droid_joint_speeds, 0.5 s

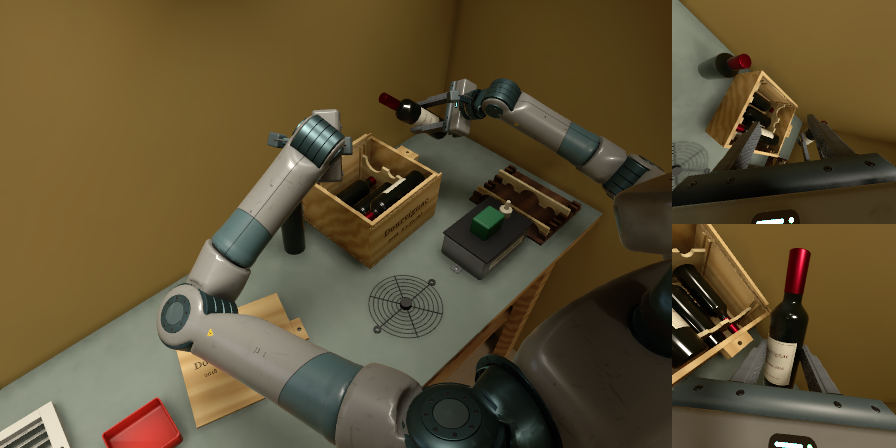R joints 59 39 -46 92 -133 60 -24, 851 -245 224, 77 27 -58, 62 -53 58, 58. L joints 71 33 -50 115 -123 83 130, 702 73 339, 62 -43 -66, 60 -28 75, 86. Torso joints 773. Base. Camera -34 425 989, 61 -29 -73, -45 -90 -2

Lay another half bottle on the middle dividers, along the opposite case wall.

[0.33, -0.25, -0.27, -0.14, 0.11, 0.33, -0.43, 0.62, -0.09, 0.27, -0.04, 0.18, -0.19, -0.33, -0.58, 0.33, 0.002, 0.000, 0.000, 0.000]
